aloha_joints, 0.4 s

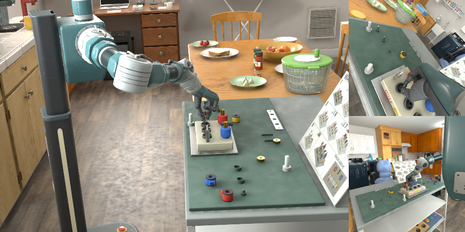R joints 78 88 -97 134 48 -50 51, 414 -258 889, -2 0 -100, 98 17 -2, 0, tips 15 36 124, 16 57 126, 7 45 63, -10 43 56, -22 42 51. Torso joints 676. Base. Camera -216 -1800 1548, 29 88 -36, 94 -33 -5
[1.361, 1.528, -1.696, 2.332, 0.843, -0.876, 0.889, 0.00, 0.015, 0.036, 0.124, 0.016, 0.057, 0.126, 0.007, 0.045, 0.063, -0.010, 0.043, 0.056, -0.022, 0.042, 0.051, 0.676, 0.000, 0.000, 0.000]

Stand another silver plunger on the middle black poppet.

[1.378, 1.534, -1.676, 2.340, 0.882, -0.898, 0.868, 0.09, 0.015, 0.030, 0.124, 0.015, 0.064, 0.126, 0.007, 0.044, 0.067, -0.010, 0.041, 0.060, -0.022, 0.041, 0.054, 0.676, 0.000, 0.000, 0.000]
